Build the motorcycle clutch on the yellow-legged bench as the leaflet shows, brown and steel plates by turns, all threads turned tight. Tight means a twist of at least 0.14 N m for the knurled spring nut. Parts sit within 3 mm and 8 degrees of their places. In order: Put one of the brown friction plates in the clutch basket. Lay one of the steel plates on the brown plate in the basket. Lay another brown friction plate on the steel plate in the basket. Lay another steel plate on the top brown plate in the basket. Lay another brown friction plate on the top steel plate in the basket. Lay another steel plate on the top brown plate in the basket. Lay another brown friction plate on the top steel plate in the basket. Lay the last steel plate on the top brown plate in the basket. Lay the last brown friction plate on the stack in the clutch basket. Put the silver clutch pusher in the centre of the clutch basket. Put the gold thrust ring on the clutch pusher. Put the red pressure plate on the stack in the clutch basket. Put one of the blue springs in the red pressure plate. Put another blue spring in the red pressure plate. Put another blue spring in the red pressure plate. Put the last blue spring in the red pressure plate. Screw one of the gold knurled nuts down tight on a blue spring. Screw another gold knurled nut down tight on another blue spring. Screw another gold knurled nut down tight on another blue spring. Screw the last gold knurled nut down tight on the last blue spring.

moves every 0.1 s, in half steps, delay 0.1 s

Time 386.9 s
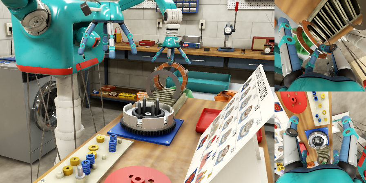C516 R481521431500600500477500597126t500427623i572500623m500572623r428500623e410460416 L542551561500600500464500407000t500505622i587500616m500495622r414500617e518463620

Li496500503r506500503
Li495500503r506500503
L500494500r506500503
L500474502i499500501r506500503
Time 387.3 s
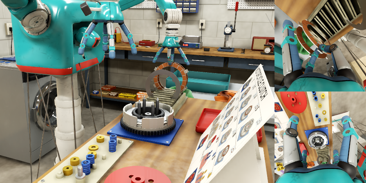C516 R481521431500600500477500597126t500427623i572500623m500572623r428500623e410460416 L542551561500600500464500407000t500505622i581500620m500495622r421500620e518463620

L498450502i499500500r504500502
L498422500
L498402500i500500499e475456512
L500392500i498500501
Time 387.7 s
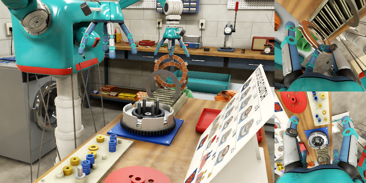C516 R481521431500600500477500597126t500427623i572500623m500572623r428500623e410460416 L542535561500600500464500407000t500505622i580500620m500495622r424500622e514456623

L498392500500500500500i496500502
L495394492490498503500
L495400484480496505500
L490430475467492511500e490494533
